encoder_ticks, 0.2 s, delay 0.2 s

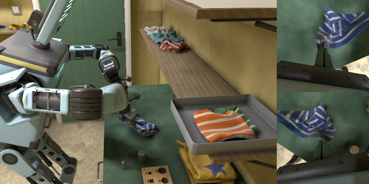R joints 128 38 -122 118 -107 45 45, 482 -112 934, 31 29 -90, 67 -74 -1, 2. L joints 101 38 -91 121 -121 73 55, 461 87 930, 35 -22 -91, -53 -85 0, 2. Torso joints 451. Base. Camera 413 -1032 1600, 10 88 -47, 99 -11 0
3501,2479,661,3389,828,2560,2560,2,3197,2481,1010,3430,672,2881,2676,2,451,0,0,2048

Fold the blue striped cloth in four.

3569,2517,683,3406,960,2604,2447,1,3266,2508,1041,3431,801,2892,2568,2,451,0,0,2048
